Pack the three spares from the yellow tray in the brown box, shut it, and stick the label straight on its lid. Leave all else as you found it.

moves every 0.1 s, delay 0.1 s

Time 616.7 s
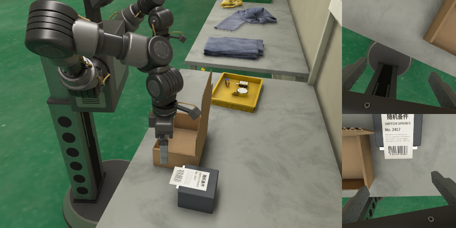C535 R495644412500600500497500400110e436552401 L488636522500600500497500400110e499555584

hold
R500498500 L500499500
R500495500e500495500 L500495500e500495500
R500490500e500490500 L500490500e500490500
R500485501e501485499 L500485501e501485500
R499481501e500481499 L499481501e501481500
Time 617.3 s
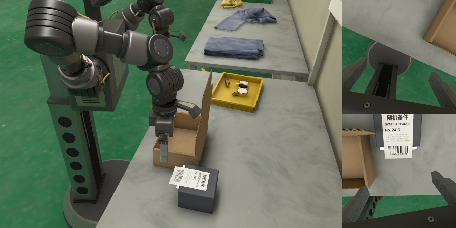C535 R495641412500600500497500400110e436548401 L488633522500600500497500400110e499551584

R500476501e500477500 L500476500e500477500
R500473500e499475502 L500473500e498474501
R500471500e498474503 L500472500e497474501
R499474500e499476501 L500474500e498476501
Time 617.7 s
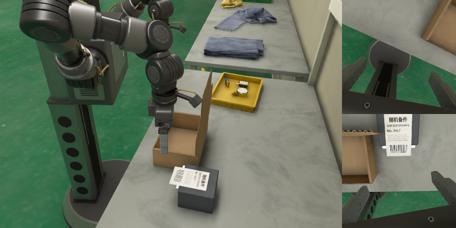C535 R495633413500600500497500400110e436541401 L488625522500600500497500400110e498544584

R500477500e500477500 L500476500e500477500
R500478500e501478500 L500478500e500478500
R500477500e500477501 L500477500e500477500
R500478500e500478500 L500478500e500478500
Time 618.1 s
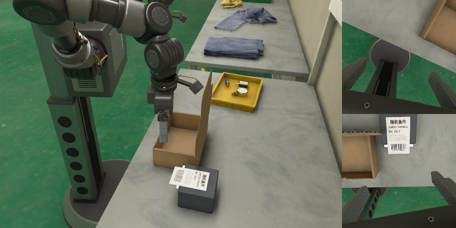C535 R495623412500600500497500400110e436532402 L488615522500600500497500400110e498535584

R500477500e500478500 L499477501e500477500
R500478500e500478500 L500478501e500478500
R500478500e500478500 L500478500e500478500
R500479500e500479500 L500479500e501479499
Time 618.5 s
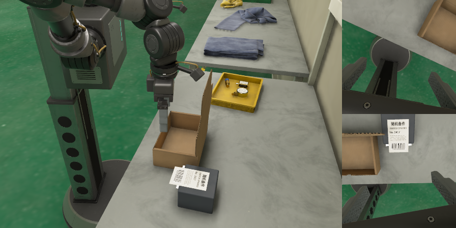C535 R495613412500600500497500400110e435521402 L488605522500600500497500400110e498524584

R500479501e501478499 L500479500e501478499
R500478501e501477499 L500478500e501477500
R500476500e500476500 L500477500e500476500
R500475500e499476500 L500476500e500476500
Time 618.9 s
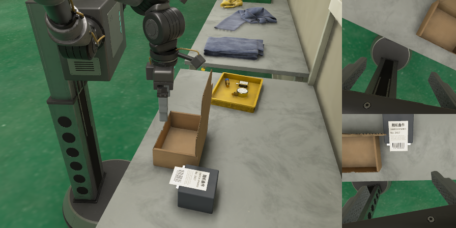C535 R495605413500600500497500400110e436512402 L488597522500600500497500400110e498515584

R500476500e500477500 L500476501e500477500
R500477501e500477500 L499477500e500477500
R500476500e500477501 L500476500e499477500
R500477500e500477500 L500477500e500477500
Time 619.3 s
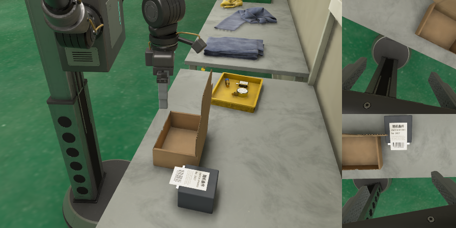C535 R495597412500600500497500400110e436505402 L488589522500600500497500400110e498508584

R499477500e500477500 L500476501e500477500
R499478500e500477499 L500478501e501477500
R500477500e500477500 L500477500e500477500
R500478501e500478500 L500478500e500478500
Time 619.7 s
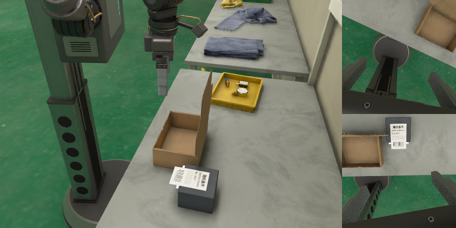C535 R495588412500600500497500400110e435496402 L488579522500600500497500400110e498499584

R500480501e501479499 L500480500e501479499
R500484500e502481497 L500485500e503482499
R500490500e502487498 L500490500e503488499
R500496500 Le501494500
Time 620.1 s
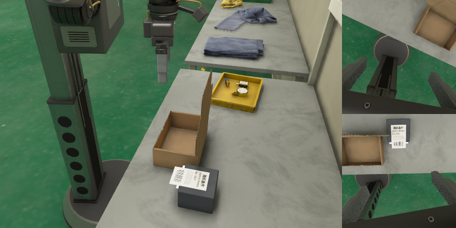C535 R495579412500600500497500400110e436486401 L488571522500600500497500400110e499490584

hold
hold
L499499501
hold
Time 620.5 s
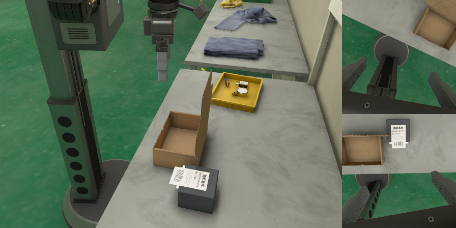C535 R495579412500600500497500400110e436486401 L488571522500600500497500400110e499489584

hold
B497500500
B486500500
B470500500
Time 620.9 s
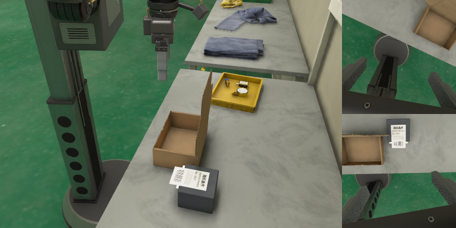C535 R494579412500600500497500400110e434486401 L487571522499600500497500400110e496489584

B456500500
B447500500
B446500499
B450500499
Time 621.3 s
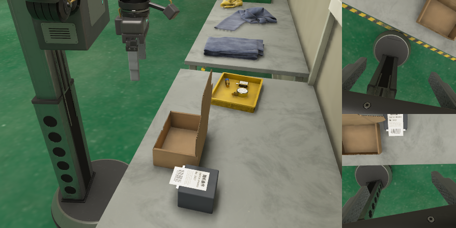C535 R475579413500600500497500400110e420486402 L468571523500600500497500400110e482489584

B462500500
B477500501
B492500497
B499500487
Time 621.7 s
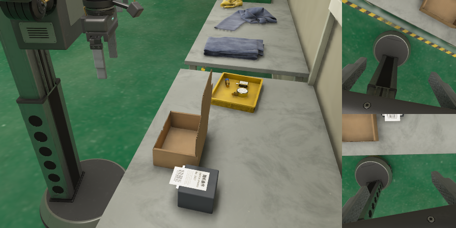C535 R460578413501600500496500400110e402486402 L454570523500600500497500400110e465489585

B501500471
R498499499 B500500455
L495498498 B500500442
R494499498 L495499497 B500500432
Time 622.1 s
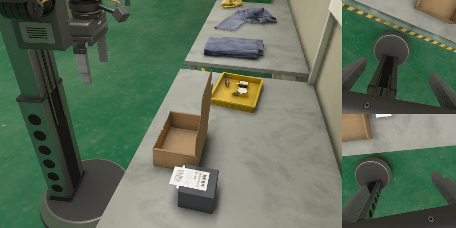C535 R451579406500600500487500401110e393486401 L454571516499600500487500401110e469489578

B500500427
B500500426
B500500430
B500500437
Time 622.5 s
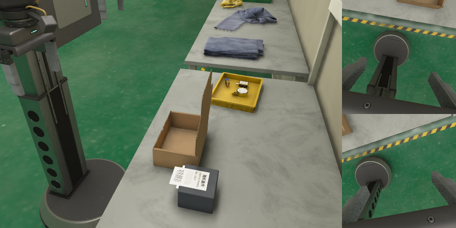C535 R421579393500600500467500406110e365486400 L448571500500600500467500406110e476489558

B500500446
L499499501 B500500461
B500500476
R503500501 B503500492
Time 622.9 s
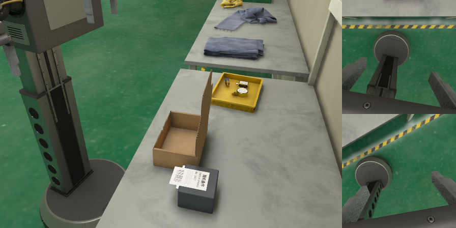C535 R399579388500600500453500412110e342486404 L441571490500600500453500412110e478489541

L503500502 B513500500
B528500501
B543500500
B553500500
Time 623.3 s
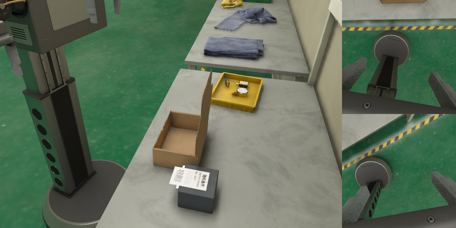C535 R408578385501600499453500412110e351486399 L450570486500600500453500412110e487489536

B555500500
R503501498 L503501498 B550500499
B539500499
B524500500
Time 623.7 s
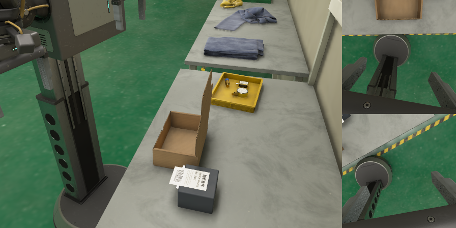C535 R427579374499600500453500412110e366486392 L469571475499600501453500412110e502489528

hold
hold
hold
hold
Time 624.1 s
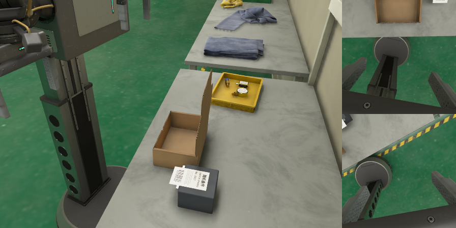C535 R429578373500600500453500412110e371486389 L471570475500600500453500412110e508489525

hold
hold
hold
hold
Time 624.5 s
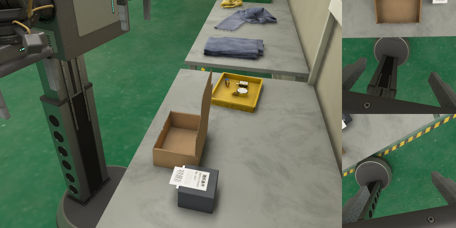C535 R430579373500600500453500412110e371486389 L472571474500600500453500412110e507489525

hold
hold
hold
R492506489502501495495 L510508507499494503497
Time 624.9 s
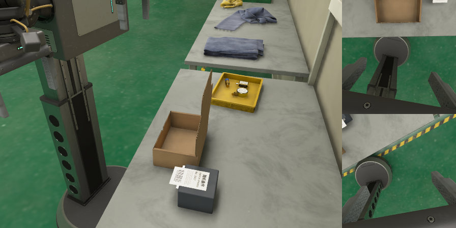C535 R429578373500600500453500412110e371486389 L471571475500600500453500412110e507489525

R481513479505502490491 L518515516497487506493
R473525473507501484500 L523520522496482508500
R474534473508500482492 L523521522496481508497
R482546479509497482500e452562484 L524522523496481508500
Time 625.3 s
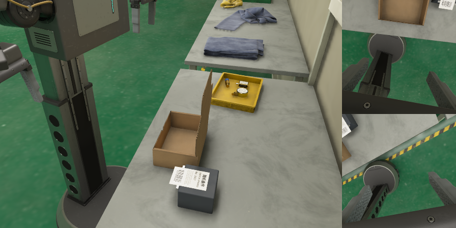C535 R422585365515599507453514413096e357496385 L478576481492600495469493405100e518495532

R493553486509495483496e468558485 L525522523497480508497
R507557497508492484500e482551485 L527521523497480508500
R518556505507491485495 L528522524498480508496
R526553512505489486500 L528521524498481507500
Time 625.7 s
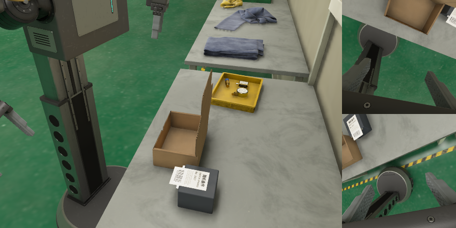C535 R421608361538589523468537413086e343524376 L489586491483598487501486401093e535510552

R532548516504488487495 L526521523498481507497
R537543521503487489500 L525521522499480507500
R540538523502486490495 L525521523499480507497
R543533526500485491500 L526521523500480507500e508525545
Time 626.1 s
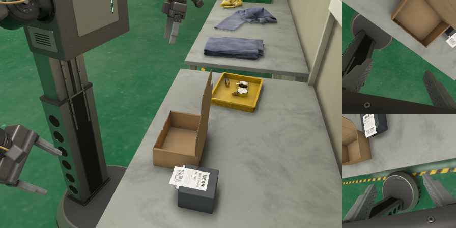C535 R433624368546582534487544411077e347539370 L497594499479596480525486404087e540519565

R546529528499484491496 L527521523500480507496e505524545
R547525531498483492500 L527521523500480507500
R547521532497483492500 L526521523500480506497
R546518533495482493500 L526521523501480506500
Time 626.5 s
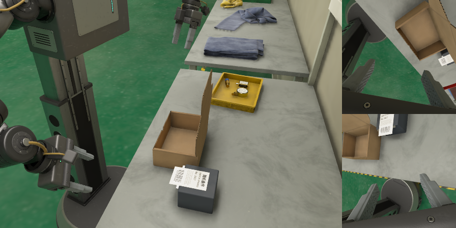C535 R451636379547577544513543411072e358565365 L508602508476593473551489415080e542529583

R546515532494481494500 L527521523501480506497
R543512531492481494500 L527521523501480506500
R540509529492481494497 L527521523501480506496
R536506526491481495500e548515500 L527522523502480506500
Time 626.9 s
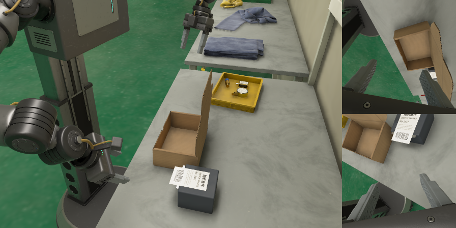C535 R470642393541577549542532415072e381586365 L520611518476591467576496435073e540541602

R533504522490482496500e547504499 L526521523503480505497
R531502518489483496500e544497499 L526521523503480505500
R528501515489483496500e541491499 L527521523503480505497
R526500512488483496500e539485498 L527522523503479505500
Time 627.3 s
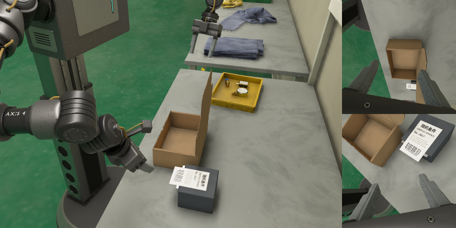C535 R481643400535581548561519423069e395587365 L528619526478591465589504454067e537545610

R524498509487483496500e538484499 L527521523503479505496
R522496505487484497500e534483500 L527521524504480505500
R519496501488486498500e530483501 L527522524504480504500
R511497500492492499500 L527521523504480504500
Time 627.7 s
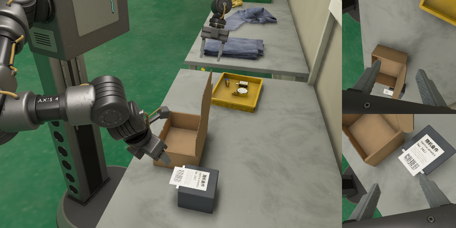C535 R491642404529587541578504437069e410581365 L539627536481591463597512481063e533550617

R504499500 L527521524505479504500
L527521524505480504500
L526521524505480503500
L527522524506480503500e500504501
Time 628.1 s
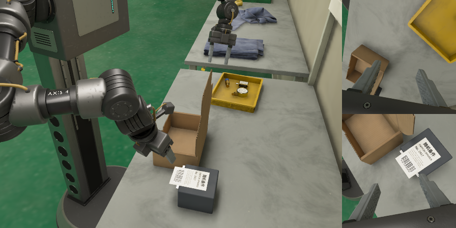C535 R493642403527589538581500441069e415578365 L550636545486592464598519509063e531554621

L528522525506479503500
L528522524506480503500
L527523525506480503500
L528522525507480502500
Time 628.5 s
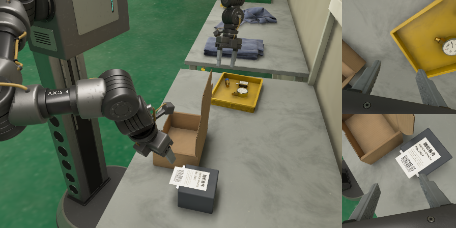C535 R493642404527589538581500441069e415578365 L562646556491595469589522541063e531556621

L528522525507480502500
L528522525508480502500
L527522525508480501500
L528522526509480501500
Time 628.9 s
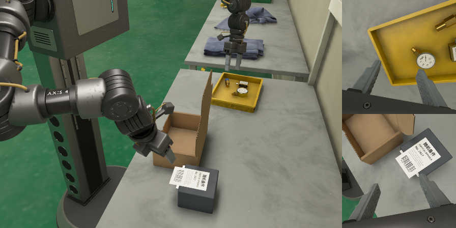C535 R493642403527589538581500441069e415578365 L573655566495597477573519565063e533560617

L527522526509481501500
L528522527509481501500
L527522527509481500500
L527522526509481500500
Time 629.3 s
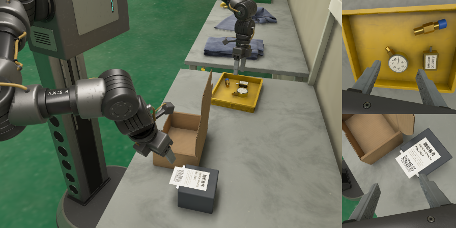C535 R493642403527589538581500441069e415578365 L584663577498599488553511584063e536565609

L526521525509482500500
L522517521509485499500
L517513516507489499500
L510507509504494499500
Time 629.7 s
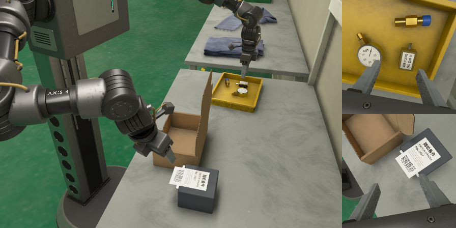C535 R493642403527589538581500441069e415578365 L592670585500600498536502593063e539569600

hold
hold
hold
L499511503500499500500
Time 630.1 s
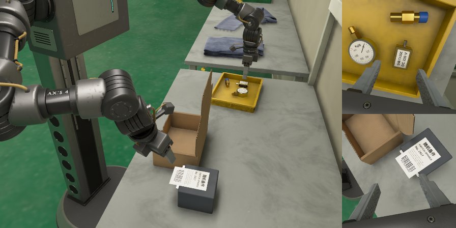C535 R493642404527589538581500441069e415578365 L593671586500600500533500595063e540571596

L499523506
L498531506e499522488
L499531503e500522485
L500527500
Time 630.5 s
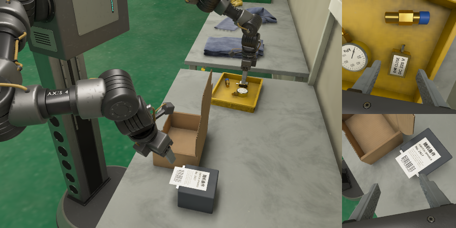C535 R493642403527589538581501441069e415578365 L593680588500600500532500595063e540577593

L500519500
L500511500
hold
R500500500
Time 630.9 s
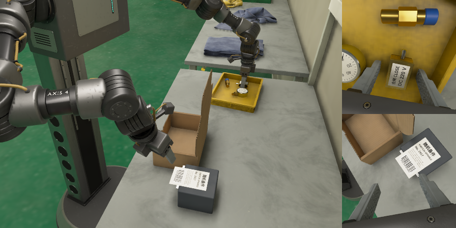C535 R493642403527588538581500441069e415578365 L593687588500600500532500595063e539584587

L500500500501500500463
hold
L500500500500500500500
hold
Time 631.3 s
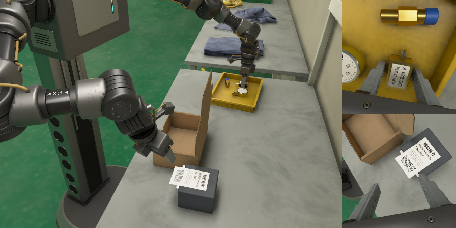C535 R493642403527589538581501441069e415578365 L593687588500600500532500595042e539584587

hold
hold
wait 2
L500484500
L499468499
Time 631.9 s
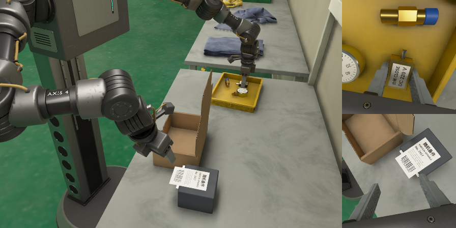C535 R493642403527589538581501441069e415578365 L593687588500600500532500595035e540583588

L498450498500498500500
L492444495500497500500
L481448486500493500500
L468460476500490501500
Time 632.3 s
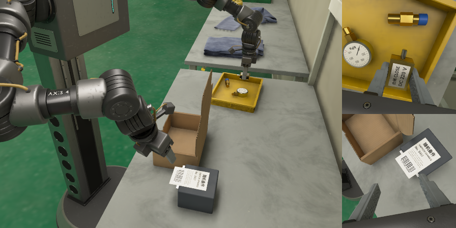C535 R493642404527589538581501441069e415578365 L592671587500600501530499595035e540570599

L457478468500488501500
L453490465499487501500
L450498463499487501500
L449499463499487501500e498501504
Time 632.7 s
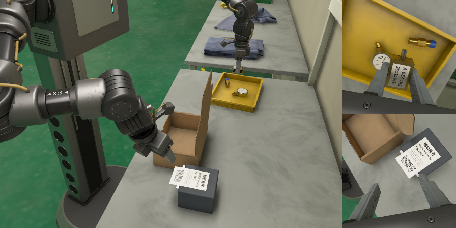C535 R493642403527588538581501441069e415578365 L577660576501600501515499599035e536564611

L449500463500487501500
L449499462500486501500
L449500462500487501500
L450499462500487500500
